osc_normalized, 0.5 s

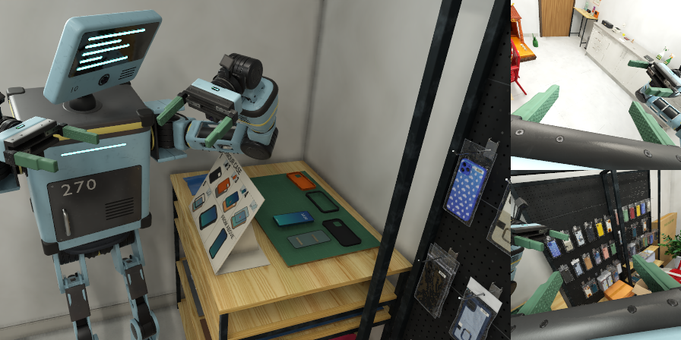R 451 -103 566, 74 67 -7, 67 -74 -3, 110. L 500 101 593, 36 -84 -41, -88 -45 14, 110. Base. Camera 1180 -206 884, -73 52 -45, 55 83 6

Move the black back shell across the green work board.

[0.000, 0.000, 0.000, 0.000, 0.000, 0.000, -1.00, 0.082, 0.255, -0.243, -0.142, 0.000, -0.006, -1.00, 0.000, 0.000, 0.000]
